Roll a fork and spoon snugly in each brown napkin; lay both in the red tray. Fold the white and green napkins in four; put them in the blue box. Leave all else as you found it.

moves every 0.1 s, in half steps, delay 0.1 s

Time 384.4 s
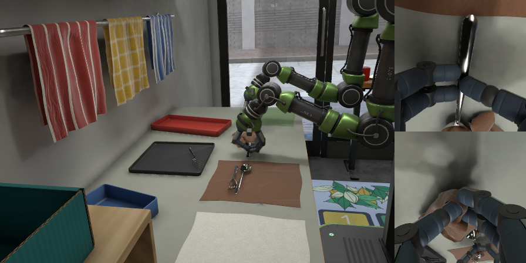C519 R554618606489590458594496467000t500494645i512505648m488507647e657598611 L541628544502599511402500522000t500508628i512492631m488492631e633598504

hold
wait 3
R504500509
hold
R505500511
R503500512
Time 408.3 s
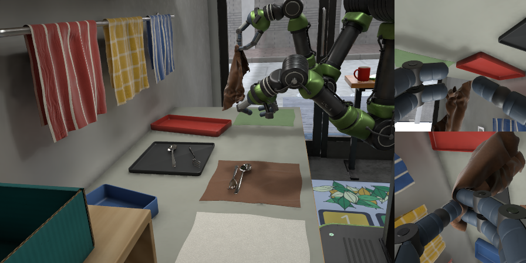C519 R540537592440578515569561461000t500494645i512505648m488507647e619584592 L543587526492571570401500489026t500522633i512479634m488479634e635598501

Lt500542505i500461506m500461506
Lt500525499
Lt500511498i500485498m500486498
hold
hold
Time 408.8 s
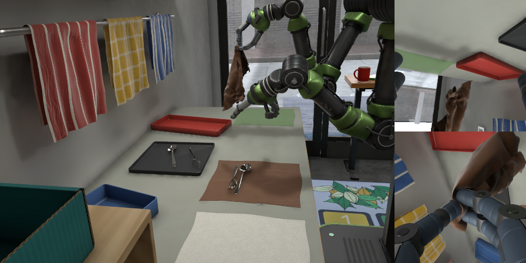C519 R540537592440578515569561461000t500494645i512505648m488507647e619584592 L543587526492571570401500489125t500573646i512431648m488431647e635598501

L492502520500502500500t500492500i500510500m500509500
L484504537501506498500t500488500i500512500m500512500
L475504549501508498500i500511500m500511500
L472504554501510496500t500490499i500510499m500510499
L472504554501510496500t500490499i500511499m500511499
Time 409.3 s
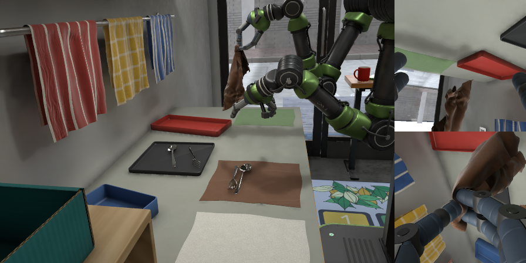C519 R541537592440578515569561461000t500494645i512505648m488507647e619584592 L542587529494570571400501491112t500566646i512436647m488436647e632598501

L474504554501510496500t500489500i500511500m500511500
L474504554503508497500t500488500i500512500m500512500
L474504554503508497500t500488500i500512500m500513500
L474504554501510498500t500488500i500512500m500512500
L474504554501510496500t500488500i500511500m500510500
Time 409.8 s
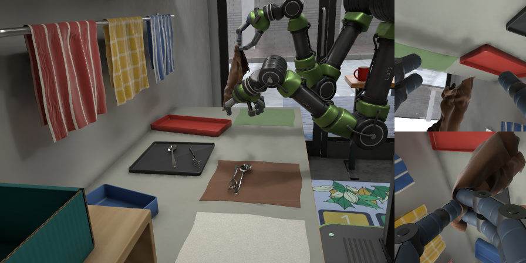C519 R540537592440578515569561461000t500494645i512505648m488507647e619584592 L535588541502569572400504498078t500549646i512453647m488454647e624597502

L472504556501510496500t500493500i500505500m500505500
L472504554501510496500t500498500
L472502554501508498500t500494499i500505499m500505499
L474502554503508497500t500486497i500511498m500511498
L474504554503508497500t500496500i500503500m500503500
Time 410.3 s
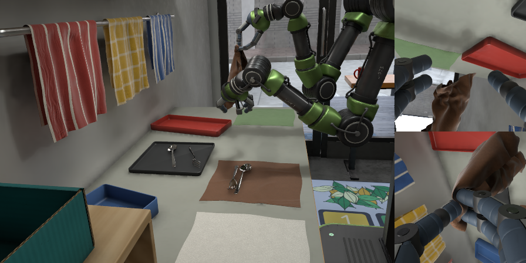C519 R540537592440578515569561461000t500494645i512505648m488507647e619584592 L529588552509569572400507506058t500538646i512463646m488463646e614595505

L474504554501510496500t500503501i500498501m500498501
L474504554501510496500
L474504554501510498500
L483506549502508500500t500502500
L492508545501506504500
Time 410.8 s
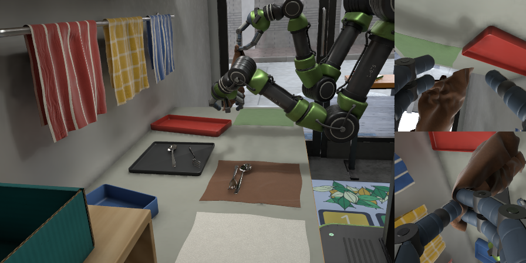C519 R540537592440578515569561461000t500494645i512505648m488507647e619584592 L523589563516567572401510513054t500536646i512465647m488465647e606592509

L500508543501504506500
L504510542501504506500
L506510542501504506500
L504510542501504506500
L504510542501504506500
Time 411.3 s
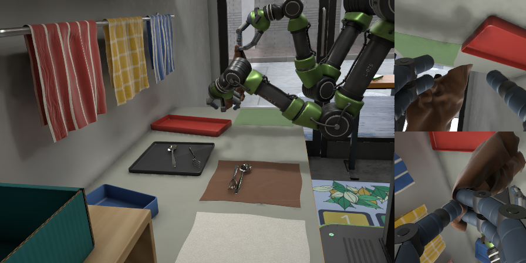C519 R541537592440578515569561461000t500494645i512505648m488507647e619584592 L522591572517567572402507517055t500537646i512464647m488464647e605591511

L503510540501504506500
L503510540501506506500
L503508538
L505506530
L504504518
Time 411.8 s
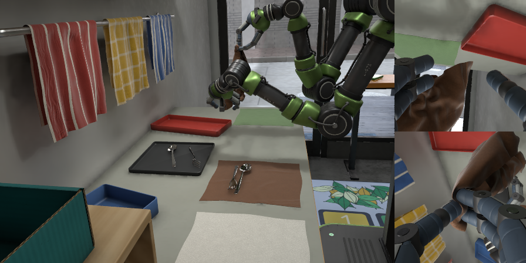C519 R540537592440578515569561461000t500494645i512505648m488507647e619584592 L522593580518567572402503521055t500537646i512464647m488464647e605591514

L502502508500500502500
hold
hold
hold
L503510514t500497500i500502500m500502500
L504520526t500494499i500505499m500505499
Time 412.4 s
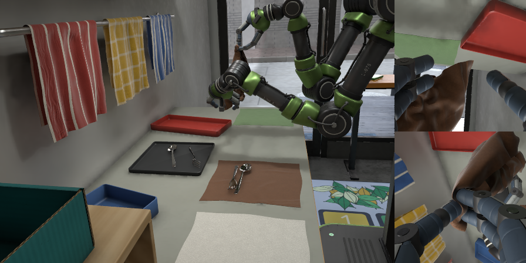C519 R540537592440578515569561461000t500494645i512505648m488507647e619584592 L522593582517567572402502521055t500537646i512464647m488464647e605591514

L504528536t500498500i500502500m500502500
L505530540t500494499i500506499m500506499
L505522540t500498500i500501500m500501500
L507514537t500493499i500505499m500505499
L507508537t500500501i500500501m500500501
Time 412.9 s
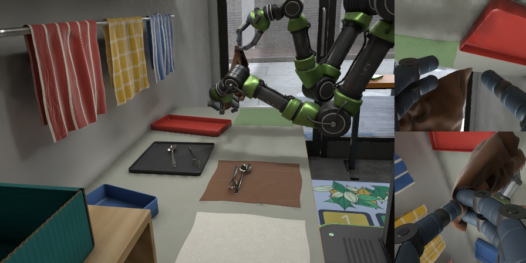C519 R540537592440578515569561461000t500494645i512505648m488507647e619584592 L523598589518567572402503521044t500531645i512469646m488469646e606591516

L506506535t500494499i500505500m500505500
L506504527t500500501i500501501m500501501
Lt500496499i500503499m500503499
Lt500502501i500500501m500500501
Lt500497500i500504500m500504500
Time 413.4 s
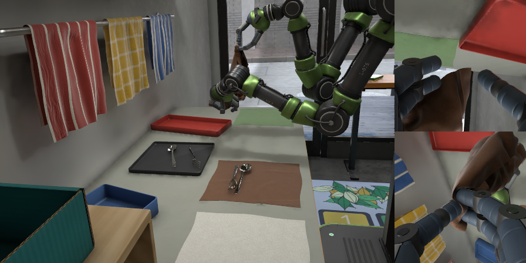C519 R540537592440578515569561461000t500494645i512505648m488507647e619584592 L524599594517567572402503521037t500527645i512473646m488473646e606591518

Lt500496500i500504500m500504500
Lt500495500i500506500m500505500
Lt500496500i500505500m500505500
Lt500496500i500505500m500505500
Lt500496500i500505500m500505500
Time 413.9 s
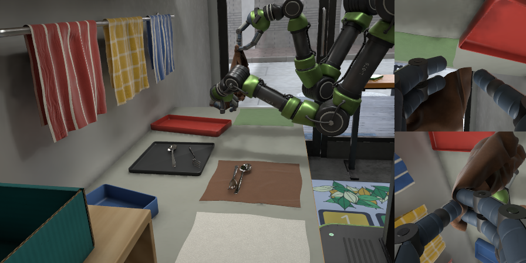C519 R540537592440578515569561461000t500494645i512505648m488507647e619584592 L524599594517567572402502521027t500523645i512478647m488478647e606591518

Lt500496500i500505500m500505500
Lt500496500i500505500m500505500
Lt500496500i500505500m500505500
Lt500496500i500505500m500505500
Lt500496500i500505500m500505500
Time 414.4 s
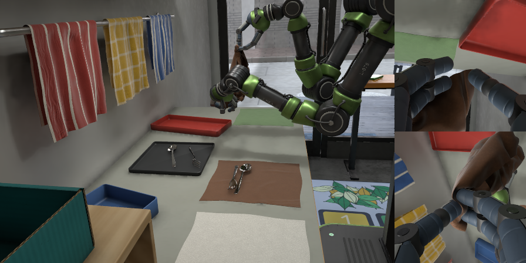C519 R540537592440578515569561461000t500494645i512505648m488507647e619584592 L524599594517567572402502521015t500517645i512485647m488485647e606591518

Lt500496500i500505500m500505500
Lt500496500i500505500m500505500
Lt500496500i500505500m500505500
Lt500496500i500506500m500505500
Lt500496500i500506500m500505500
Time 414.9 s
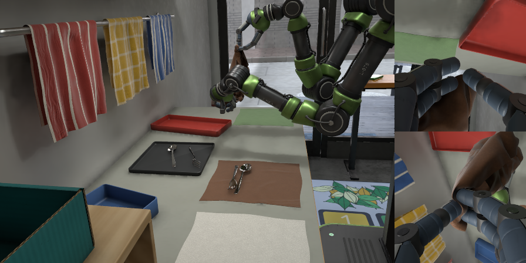C519 R540537592440578515569561461000t500494645i512505648m488507647e619584592 L524599594517567572402502521002t500511645i512492647m488492647e606591518

Lt500496501i500506500m500505500
Lt500496501i500506500m500506500
Lt500495500
Lt500494499i500503499
Lt500494497i500505497m500505498
Lt500489494i500510495m500509495
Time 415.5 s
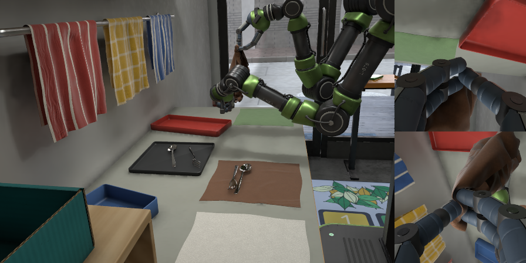C519 R540537592440578515569561461000t500494645i512505648m488507647e619584592 L524599594517567572402502521000t500506647i512498648m488497648e606591518

Lt500484491i500514493m500514493
Lt500483491i500514493m500514493
hold
hold
hold
hold
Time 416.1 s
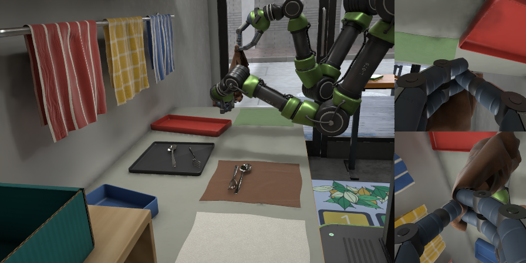C519 R540537592440578515569561461000t500494645i512505648m488507647e619584592 L524599594517567572402502521000t500504645i512499647m488499646e606591518

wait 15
R506506507498500499500 L498500474494498499500t500486493i500511494m500511494
R509510510497500497500 L493498444487496499500t500492496i500505497m500505497
R511514514499500494500 L489498420481494498500t500506500i500492500m500492500
R512516516498500492500 L489498412479494499500t500504501i500495500m500495500
R512516516498500492500 L489498410479494499500t500512501i500487500m500488500
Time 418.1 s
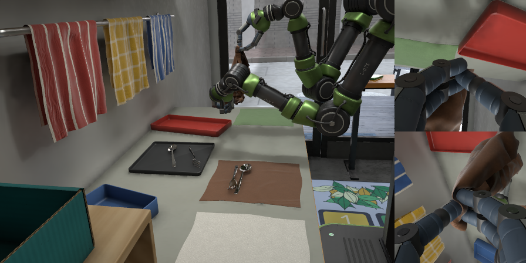C519 R541538593441579514570559461000t500494645i512505648m488507647e619584593 L523598587516570569402504519000t500504645i512498647m488498646e605591516

R512516518498500492500 L489498412479494499500t500505501i500495500m500495500
R512516518498500492500 L488498413479494499500t500511500i500489500m500489500
R514518517498500492500 L489498412477492499500t500503500i500497500m500496500
R520526522497500488500 L492500407475490500500t500508500i500492500m500491500
R527534527496500484500 L497504402472488503500t500503500i500496500m500496500
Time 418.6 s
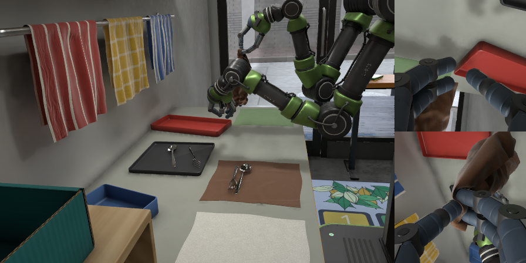C519 R544542595446583513574555460000t500494645i512505648m488507647e620585595 L520598568514580559401507513013t500516646i512486647m488486646e604591513

R532540531496500482500 L501508399470488503500t500506500i500493500m500493500
R535544533495500481500 L500510397470486505500t500503500i500496500m500497500
R535546535495500481500 L500512397470486505500t500505500i500494500m500495500
R535546535495500481500 L500512397470486505500i500496500
R535546533495500481500 L500512397468486505500t500505500i500495500m500495500
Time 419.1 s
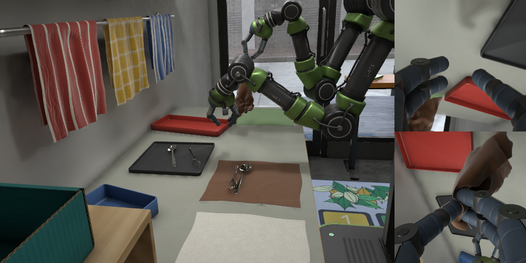C519 R550550601456589511580544459000t500494645i512505648m488507647e623587599 L518600546506590543400506503026t500522646i512479647m488479646e606592509

R532546531495500481500 L501512399468486505500
R527544518496500482500 L502510405472486504500t500504500i500497500m500496500
R519542504497498486500 L504510413477484506500t500503500i500497500m500496500
R514540490497496488500 L503510419479484505500t500503500i500497500
R513540487497496488500 L504510421481484505500t500503500i500496500m500497500
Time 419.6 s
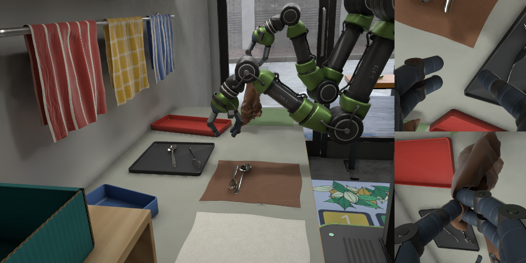C519 R556559605468594508585533458000t500494645i512505648m488507647e627590603 L518602525499597525400502491037t500528646i512474647m488473646e609593506

R513542485499496488500 L504510421481484505500
R512542481499496488500 L503508427481484507500
R505544462503496487500 L504506448m500499500
R498544439507496486500
R491546420511496485500
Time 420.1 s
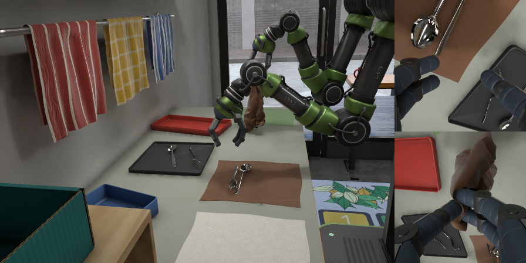C519 R558567601476597507588525460000t500494645i512505648m488507647e632592602 L518604509494599512402496481043t500531646i512470647m488471646e613594504

R489546412513498485500 L502502500498498500500
R489546412513498485500
R492546414513496485500
R492548422509496486500
R490552432505496488500
